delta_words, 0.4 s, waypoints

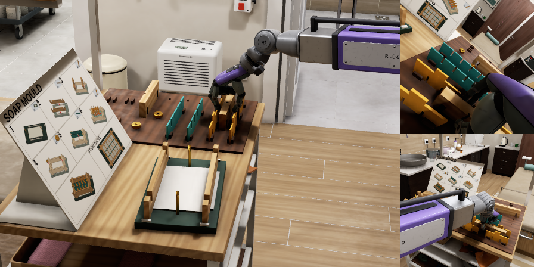R 81 797 1737, 0 100 0, -98 0 20, 35, tips 15 22 122, 23 72 123, 6 72 123, -9 31 78, -18 32 70. Base. Camera 851, 0 45 89, 100 -1 0

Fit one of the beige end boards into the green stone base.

R down 3 tipaway 0 close 7t501507500i498497500m498496500r500500500l500500501 B500500500
